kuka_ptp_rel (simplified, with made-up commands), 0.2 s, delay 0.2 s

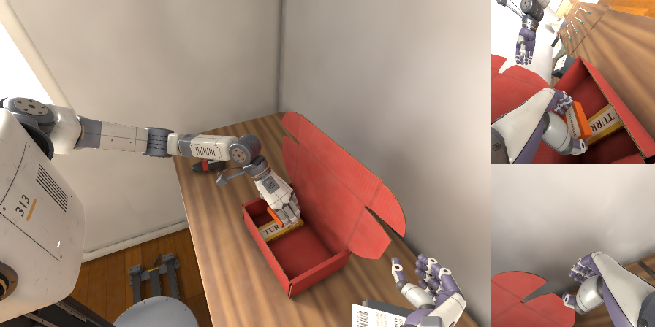R joints 42 46 -33 74 104 -30 30, 727 -283 246, 33 90 -28, 94 -34 0, 32, tips 15 23 124, 21 70 125, 4 71 126, -12 71 122, -27 73 109. L joints 47 21 -51 87 59 -61 -40, 601 9 96, 28 -1 -96, -18 98 -7, 71, tips 15 -4 124, 21 -90 125, 4 -90 125, -12 -86 121, -27 -84 111. Torso joints 781. Camera 383 -387 735, 21 69 -69, 94 -35 -6

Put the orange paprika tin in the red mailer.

R: PTP_REL {A1 0.02, A2 -0.06, A3 0.03, A4 -0.12, A5 0.05, A6 -0.06, A7 -0.11}
L: PTP_REL {A1 -0.60, A2 -0.35, A3 -0.25, A4 -1.50, A5 0.51, A6 1.07, A7 -1.89}
L: GRIP(56.3)
